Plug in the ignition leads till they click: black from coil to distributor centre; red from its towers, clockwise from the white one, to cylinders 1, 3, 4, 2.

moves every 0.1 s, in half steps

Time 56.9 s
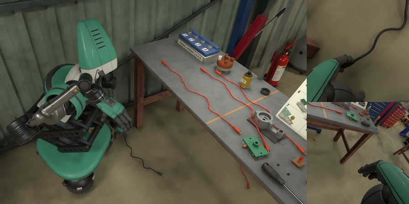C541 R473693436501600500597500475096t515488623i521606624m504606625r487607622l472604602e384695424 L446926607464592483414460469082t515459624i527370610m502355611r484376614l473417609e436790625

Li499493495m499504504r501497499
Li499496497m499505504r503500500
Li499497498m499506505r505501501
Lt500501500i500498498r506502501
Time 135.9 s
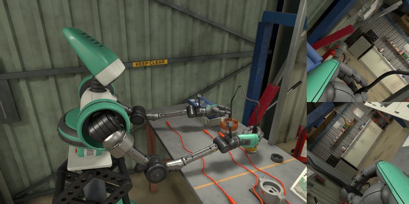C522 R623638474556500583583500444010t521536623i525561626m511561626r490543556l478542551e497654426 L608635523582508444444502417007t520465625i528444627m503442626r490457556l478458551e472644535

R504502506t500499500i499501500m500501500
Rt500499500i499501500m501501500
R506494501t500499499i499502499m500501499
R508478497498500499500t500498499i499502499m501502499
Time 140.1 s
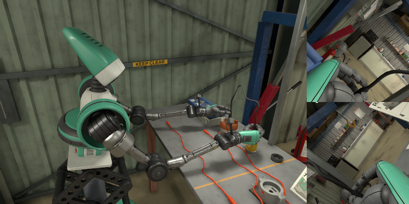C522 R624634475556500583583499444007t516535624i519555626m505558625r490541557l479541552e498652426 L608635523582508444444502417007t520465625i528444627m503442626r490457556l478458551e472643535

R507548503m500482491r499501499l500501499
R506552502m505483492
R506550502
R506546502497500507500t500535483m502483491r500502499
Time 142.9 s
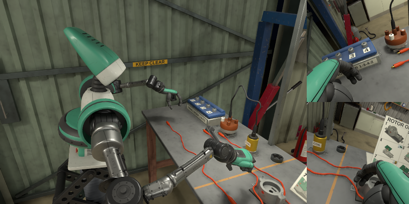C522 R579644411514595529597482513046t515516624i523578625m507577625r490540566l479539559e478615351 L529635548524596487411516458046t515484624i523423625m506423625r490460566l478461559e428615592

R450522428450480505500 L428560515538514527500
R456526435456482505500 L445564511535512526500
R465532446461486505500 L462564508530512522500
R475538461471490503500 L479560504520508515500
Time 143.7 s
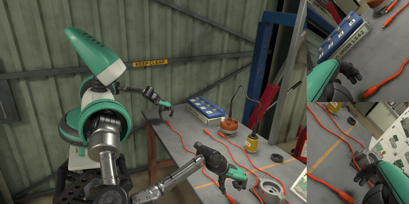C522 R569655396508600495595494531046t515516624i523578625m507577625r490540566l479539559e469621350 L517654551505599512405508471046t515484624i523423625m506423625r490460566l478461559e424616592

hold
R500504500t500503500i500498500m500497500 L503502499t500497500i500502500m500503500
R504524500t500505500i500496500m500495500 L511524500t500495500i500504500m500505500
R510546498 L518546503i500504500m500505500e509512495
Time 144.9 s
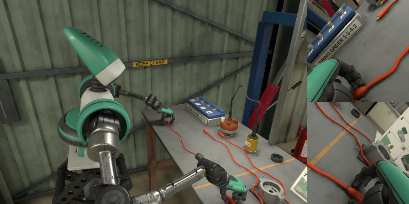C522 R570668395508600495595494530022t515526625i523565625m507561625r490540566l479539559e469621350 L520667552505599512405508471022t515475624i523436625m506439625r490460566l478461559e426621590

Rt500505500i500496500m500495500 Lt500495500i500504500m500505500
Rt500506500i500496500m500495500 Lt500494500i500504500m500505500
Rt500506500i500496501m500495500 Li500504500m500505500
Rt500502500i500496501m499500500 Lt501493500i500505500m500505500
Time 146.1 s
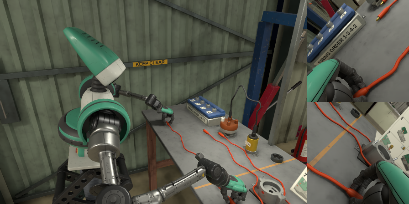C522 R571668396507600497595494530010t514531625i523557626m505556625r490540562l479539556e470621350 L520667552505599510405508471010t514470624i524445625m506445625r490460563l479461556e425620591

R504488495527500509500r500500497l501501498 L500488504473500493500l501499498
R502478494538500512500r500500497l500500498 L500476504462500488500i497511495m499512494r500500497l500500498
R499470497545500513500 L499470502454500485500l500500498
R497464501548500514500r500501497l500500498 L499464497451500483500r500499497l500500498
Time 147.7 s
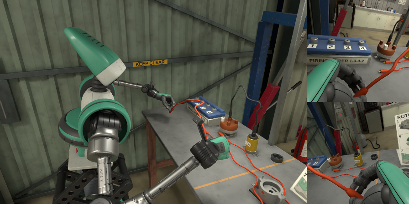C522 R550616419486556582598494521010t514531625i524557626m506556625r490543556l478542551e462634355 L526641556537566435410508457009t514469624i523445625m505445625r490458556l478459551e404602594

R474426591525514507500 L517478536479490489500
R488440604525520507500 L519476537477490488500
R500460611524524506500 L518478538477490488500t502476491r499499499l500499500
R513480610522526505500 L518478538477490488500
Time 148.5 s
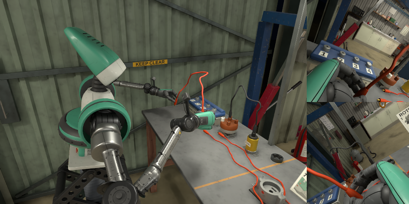C522 R555606460513531594599498487010t514531625i524556626m506556625r490543556l478542551e475619351 L534632570554538425418507444009t514469624i523445625m505445625r489457556l478458551e404604594

R529520549511522500500e555528535 L510488517487494494500
R540532559512530498500e561598576 L512486523485494494500
R549544578514540497500t504526491e563640621 L515486526484494491500t501476491m500513493
R553552590515546496500e547648658 L516486529482492490500
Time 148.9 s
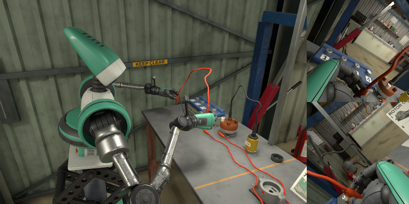C522 R565613473535522591593499464010t515532625i524557626m506556625r490543556l478542551e488634366 L537629574559527424420505440009t514469624i523445625m504446625r489457556l478458551e405608593

R554558593516550494500e521636679 L515486531481492489500e506544492
R545560587516552494500e500606676 L513486530482492490500e507550490
R536558579513550495500e488572658 L513488525484492491500e509546489
R519548567509542493500e484544633 L512486523488494493500e510534491
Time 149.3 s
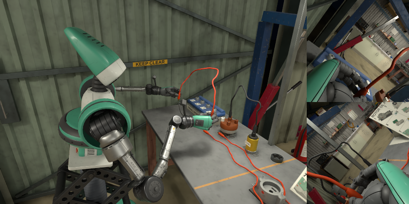C522 R574625491565511575576500434010t515532625i524557626m506556625r490543556l478542551e490657401 L540626580565513425424502435009t514469624i523445625m503446625r489457556l478458551e407617591

R503534558507534494500e484526608 L512488518491496496500e511522494
R497522538504524495500 L508490512
L502496505498500499500
L500498500
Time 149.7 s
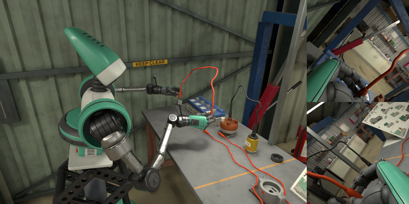C522 R574628498575507566566499425010t515532625i524557626m506556625r490543556l478542551e488660416 L541624583566510425425501434009t514469624i523445625m503446625r489457556l478458551e408620591

Lt500476491
R501500498
hold
hold
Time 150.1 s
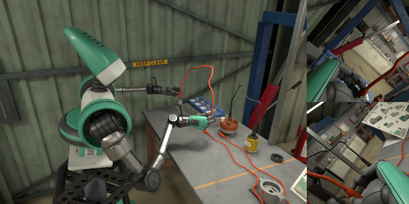C522 R575628497575507566566500425010t515532625i524557626m506556625r490543556l478542551e488660416 L542624583566510425425501434009t513470624i523445625m503446625r489457556l478458551e408620591

R496496500
R494494499
Rt504525490i496486494
hold
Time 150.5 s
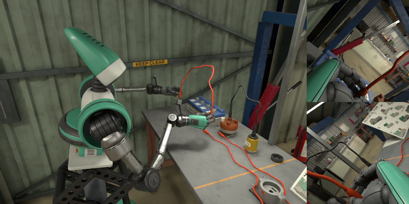C522 R574627497575507566566500425010t515532625i523557626m506556625r490543556l478542551e487660416 L541624583566510425425501434009t513470624i523445625m503446625r489457556l478458551e408620591

Lm502513492
hold
Lm500512493
Li498509496m498510495
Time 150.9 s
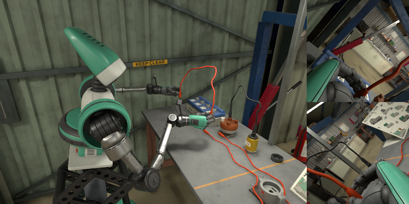C522 R574627497575507566566500425010t515531625i522557626m506556625r490543556l478542551e487660416 L542624583566510425425501434009t513470624i523446624m506446624r489457556l478458551e408620591

hold
Lm500512494
B504504500
B511513500
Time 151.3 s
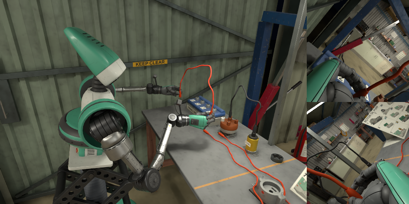C522 R574627498575507566566500425010t515531625i522557626m506556625r490543556l478542551e488660417 L542623583566510425425501434009t512470624i522446624m508445625r489457556l478458551e408620591

L501502503 B521523500
B527531501
B529533501
Lt503475491i499508497 B525529501
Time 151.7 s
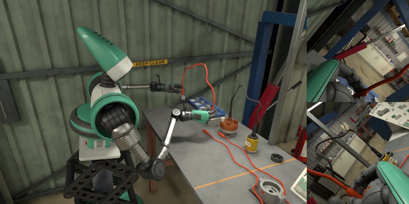C522 R581628515575507566566499425010t515531625i522557626m506556625r490543556l478542551e494660431 L549625601566510425425501434009t512470624i522446624m508445625r489457556l478458551e414620606

B518519500
R496494489t502525491i499487495 B507508500
hold
hold
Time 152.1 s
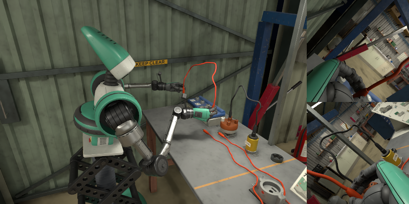C522 R583627518575507566566500425010t515531625i524557626m506556625r490543556l478542551e497660438 L550624604566510425425501434009t513470624i523446624m508445625r489457556l478458551e417620612

hold
hold
Lt504475491m497513493
hold
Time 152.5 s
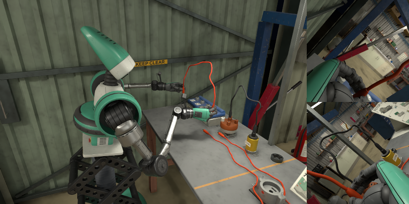C522 R583627519575507566566500425010t515531625i524557626m506556625r490543556l478542551e496660437 L550624604566510425425501434009t513470624i523446625m507445625r489457556l478458551e417620612

hold
hold
hold
hold
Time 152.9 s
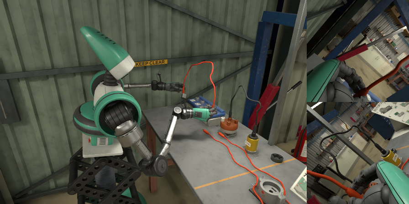C522 R583627519575507566566500425010t515531625i524557626m506556625r490543556l478542551e497660437 L550624604566510425425501434009t514470624i523445625m506446624r489457556l478458551e417620612

hold
hold
hold
hold
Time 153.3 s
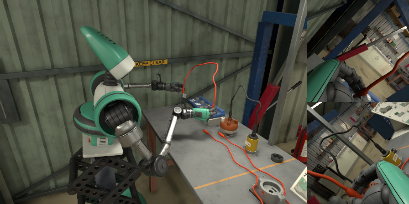C522 R583627519575507566566500425010t515531625i524557626m506556625r490543556l478542551e497660437 L550624604566510425425501434009t514470624i523445625m506446624r489457556l478458551e417620612

hold
R514492497 L516486513
R529484497 L536474527e539506501
R543484501 L556474542
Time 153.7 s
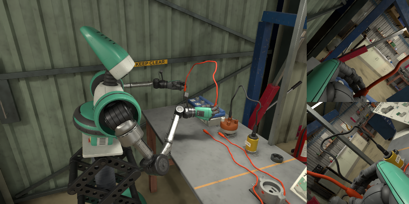C522 R587625518575507566566500425010t515531625i524557626m506556625r490543556l478542551e498659438 L555621608566510425425501434009t514470624i523445625m506446624r489457556l478458551e421620612

R549492504 L569488547
R546506509 L580504547
R541520516 L582520537
R531526518e513490516 L569536517
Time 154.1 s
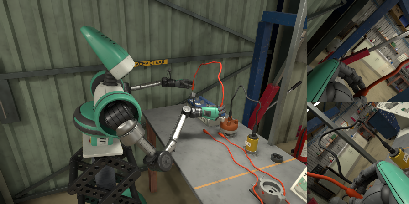C522 R596628521575507566566500425010t515531625i524557626m506556625r490543556l478542551e502657442 L572623617565510425424501434009t514470624i523445625m506446624r489457556l478458551e440626608

R523526517i497487494e510492513 L553544494
R518524514500502500500e507494514 L536544483
R514522513 L523536482
R508512508 L511522490
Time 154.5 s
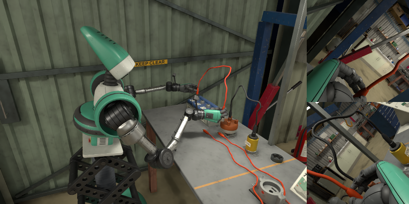C522 R600633524576507565565500424010t515531625i524556625m506556625r490543556l478542551e503656444 L579631613566510425425501434009t514470624i523445625m506446624r489457556l478458551e450630603

hold
hold
hold
hold
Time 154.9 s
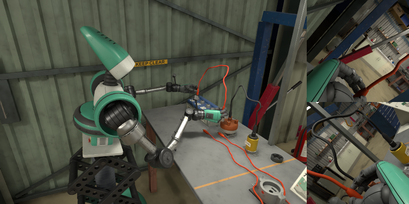C522 R600633524576507565565500424010t515531625i524556625m506556625r490543556l478542551e504655445 L579632613566510425425501434009t514470624i523445625m506446624r489457556l478458551e450631603

hold
hold
hold
L501498498
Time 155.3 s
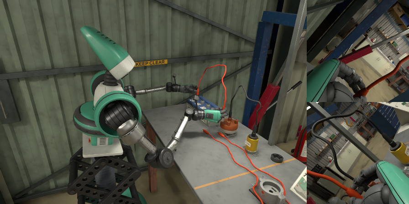C522 R600633524576507565565500424010t515531625i524556625m506556625r490543556l478542551e504655445 L579632613566510425425501434009t514470624i523445625m506446624r489457556l478458551e450631603

R501504498 L502502501
R500510496 L503510503
R500514496 L502514505
R499512497 L501514503
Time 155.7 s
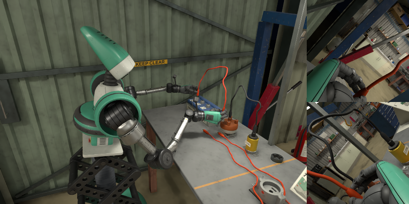C522 R600635523576507565565500424010t515531625i524556625m506556625r490543556l478542551e503656444 L579634614566510425425501434009t514470624i523445625m506446624r489457556l478458551e451631602

R500512500 L499510502
R500510500 L500508500
R500508500 L500508500
R498508499 L501508498
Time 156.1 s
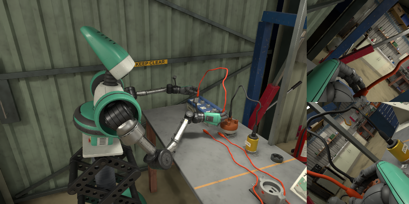C522 R600637523576507565565500424010t515531625i524557625m506556625r490543556l478542551e502656444 L580636614566510426425501434009t514470624i523445625m506446624r489457556l478458551e452632601

R498508499 L499508497
R500506500
hold
hold
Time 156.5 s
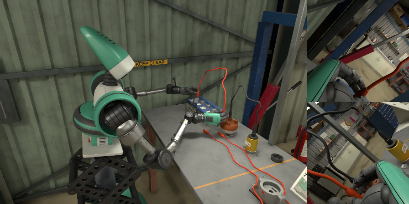C522 R600637523576506565565500424010t515531625i524557625m506556625r490543556l478542551e502656444 L579636614566510426425501434009t514470624i523445625m506446624r489457556l478458551e452633601

hold
hold
R500508500
R500510500
R500512500
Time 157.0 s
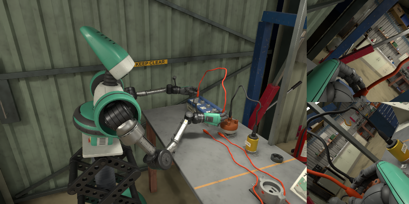C522 R600637523576506565565500424010t516531625i524557625m506556625r490543556l478542551e502657444 L579636614566510426425501434009t514470624i523445625m506446624r489457556l478458551e452633601

Rt500525491m499488493 Lt502475491m499514492
hold
hold
hold
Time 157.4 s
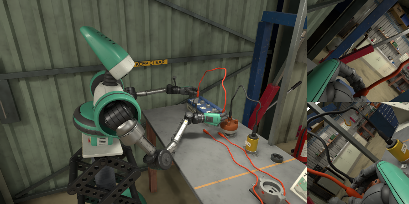C522 R600637523576506565565499424010t516532625i524557625m505556625r490543556l478542551e502657444 L579636614566510426425501434009t515470624i523445625m508446624r489457556l478458551e452633601

hold
hold
R500496500
R500482500
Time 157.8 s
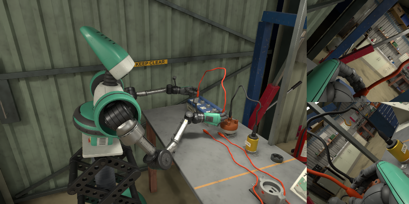C522 R600637523576507565565500424010t514531625i524557625m505555625r490543556l478542551e502657444 L579636614566510426425501434009t515470624i523445625m508446624r489457556l478458551e452633601

R502482501
R503490499 L500502500
R503500499501500498500
R503502499
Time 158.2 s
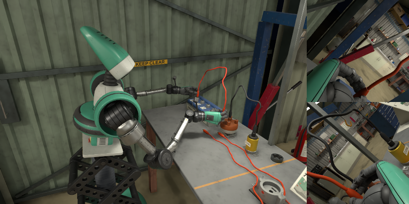C522 R601635523576506565565499424010t514531625i524556625m505555625r490543556l478542551e503656444 L579636614566510425425501434009t515470624i523445625m508446624r489457556l478458551e452633601

R502506501
R500508500
R500510500
R500510500
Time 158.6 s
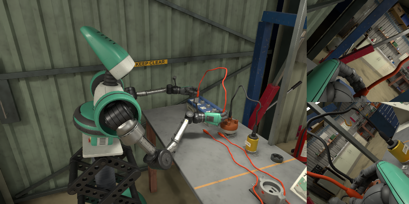C522 R601637523576506565565499424010t514531625i524556625m505555625r490543556l478542551e502656444 L579636614566510425425501434009t515470624i523445625m508446624r489457556l478458551e452633601

R500510500
R500508500 Lt502475491i499508497
hold
hold
hold
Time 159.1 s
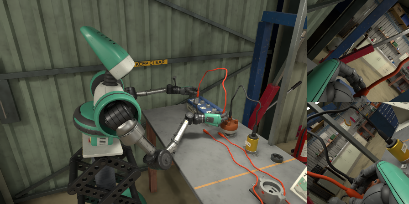C522 R601638523576506565565499424010t514531625i524556625m505556625r490543556l478542551e502657444 L579636614566510425425501434009t515470624i524445625m508446624r489457556l478458551e452633601

R499504502t503534485i497483493m500484491 L500506500t503466486i497512495m496518490
R499508502t504536483i496482492m500483490 L501510498t503464484i497513494m496519488
R499514502t504537483i495482492m500481489e502500494 L501516498
R501518503 L501518498
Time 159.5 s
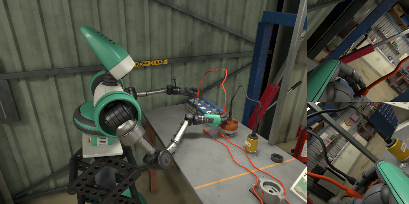C522 R601639523576506565565499424009t513532625i517556625m506555625r490543556l478542551e502657444 L579637614566510426425501434008t515469624i524445625m506446624r489457556l478458551e452633600

R501524503i501482493 L501526498
R501526503t505538482i504485494m499483490 L501532498
R503530503 L503538499
R505534504i498483492m498483490 L505538498
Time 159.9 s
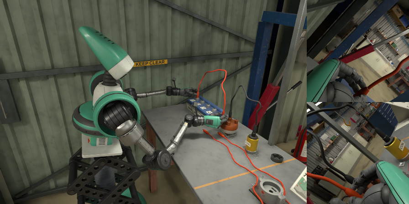C522 R600641523576504565565499424009t516532625i523556625m506555625r490543556l478542551e502657444 L579639614566509426425502434008t516469624i525445625m507445624r489457556l478458551e454635599

R505534504498498504500 L505538498t503464483i495516493m498516492
Rt503537482i497482492m499484491
R507532505
hold
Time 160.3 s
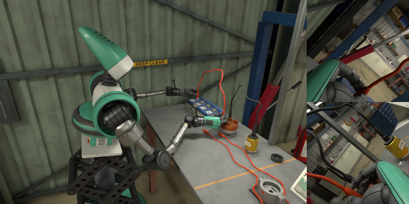C522 R600642523575504565566499425008t519532625i527555625m504555624r490543556l478542551e501657444 L579639614566508426425503433009t517468624i522444625m509445625r489457556l478458551e454635598

hold
R506506507t500529488i494487494m501487493 L507512499t501473489i498513494m496514493
R506490507t499510497i497496498m501496498 L507492499t500490497i500505498m498505498e490482518
R504488506t500499500i500501500m500501500 L507488499500502504500t501500500i500499500m501500500
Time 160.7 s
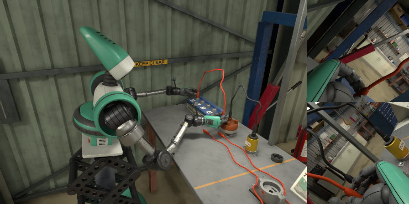C522 R601641523575506565565499424010t518530625i526556625m504556624r490543556l478542551e501657444 L579639614566510426425501434010t516470625i522445625m508445625r489457556l478458551e453634600

R500488500t501499500i502501500m500501500 L500490500t501500500i500498500m501498500
R486480483497498501500t502499500i502502500m500502500 L479480504501502503500t502500499i500497500m501497500
R471472461493496501500t502499500i501502500m500502500 L454468506507502505500t502500499i500497500m501497500
R467466445481492505500t500496499i500507500m500506500r500499501l500499501e500498430 L437460484517502512500t501504500i500494501m501493500r500501501l500501501
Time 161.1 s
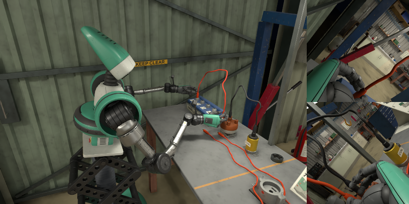C522 R597637518574510567567497426015t519529625i528559625m504558624r490543556l478542551e500658439 L573634615565515425424501435015t517471624i523441625m510441625r489457556l478458551e447631604

R475460437468488508500t498492500i500512500m501511501r500499502l501497503e514484417 L437456449526504520500t499509500i500489500m500488500r500501502l500500503
R483458427458484510500t497489500i499515500m502516501r500498506l500499504e523470406 L447458416533508525500t498513500i500486500m498485500r500502506l500501504
R489462419453480512500t497491500i497513500m502514501r500499504l500499503e525458397 L456466400536508527500i501487500m498487500r500501504l501503504
R493466414451478512500l501500505e525444391 L466474392536508527500t499505500m498492500l501502505
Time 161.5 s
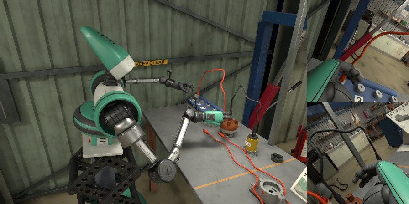C522 R593630502564537568576482438043t516518625i526575625m505575626r490541561l478540555e504653420 L562627597556544430421503439043t516483624i523425625m508425625r490459561l478461556e432612614

R495470411451478512500i498504500r500498503e521430391 L476478389537508525500i501496500r501502503
R497478407449478513500t499499500i499501500r500498503l501500504e514420393 L485488384539508526500m499499500r501502503l501500502
R498486403446478514500r500499503l500500502e503410397 L492490381539506526500r500501503l501500502
R502494400445478516500m501500500 L501496376541506526500
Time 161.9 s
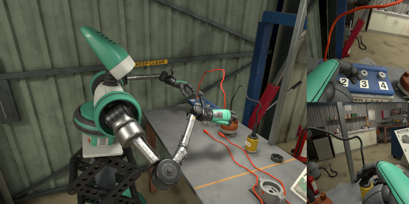C522 R592626481549566557587470460046t515516625i524577625m506577626r490539564l479539559e507636397 L558625573543571444417505444046t515484624i524423625m507423625r490461564l479461559e436606615

R503502401445478516500r500501502 L506502374542508525500
R505514402445478516500 L513514375542508525500r500499501
R504522404448478515500 L520520378542508525500r500499501
R505532408448476515500 L527530381544508523500r500499501
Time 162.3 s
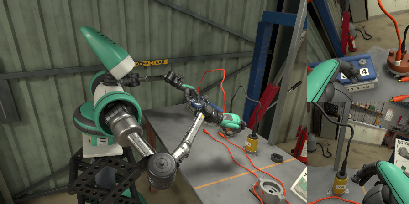C522 R592630459533589533595470487046t515516625i524577625m507577626r490540566l479539559e503618382 L561629547526591467413507450046t515484624i524423625m507423625r490460565l479461560e459607607

R505544413445478516500 L535538384544506523500e629484412
R505554422446478514500 L542550394543506521500e618480398
R506560431449478513500 L546560404541508520500e602486389
R505564448453480512500 L544568423538508518500e582496391
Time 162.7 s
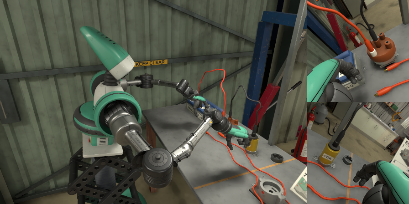C522 R592642442519598501597480512046t515516625i524577625m507577626r490540566l479539559e500611378 L569641527510599496410507457046t515484624i524423625m507423625r490460566l479461560e484604586

R503566462458484510500 L542568444532506516500e560502402
R503562477468488508500 L536562468524504510500
R503556488481492505500 L524556484514502504500
R502538496490496502500 L511538496
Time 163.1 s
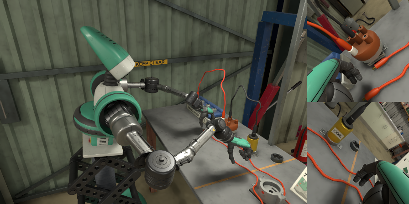C522 R593655437514598483597490523046t515516625i524577625m507577626r490540566l479539559e501614379 L575654521503599512409508460046t515484624i524423625m507423625r490460566l479461560e493605570

R501516498496498500500 L503514499500500500500
hold
R497498501
L500502500t500498500i500502500m500501500
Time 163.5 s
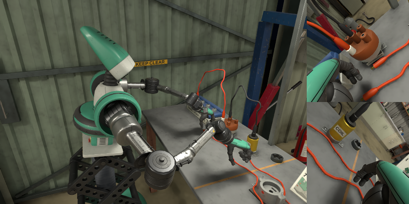C522 R593656437515597482597490524046t515516625i524577625m507577626r490540566l479539559e501615380 L576654521503599512409507460046t515484624i524423625m507423625r490460566l479461560e493606569

L505520504t500495500i500505500m500504500
L510544507m500504500
L509552504t500496500i500505500m500504500
L506548502t500496500i500505500m500504500
